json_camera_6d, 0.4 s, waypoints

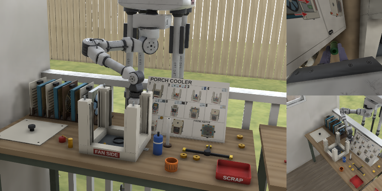R -40 123 1695, -2 96 29, -27 27 -92, 24. Base. Camera 658, 3 -96 -29
{"arm": {"position": [-0.040, 0.123, 1.695], "rotation": [0.963, 0.098, -0.251, -0.268, 0.273, -0.924], "gripper": 0.024}, "base": [0.000, 0.000, 0.000]}

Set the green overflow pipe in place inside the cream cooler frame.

{"arm": {"position": [-0.062, 0.048, 1.628], "rotation": [1.000, 0.018, 0.018, 0.012, 0.291, -0.957], "gripper": 0.019}, "base": [0.000, 0.000, 0.000]}
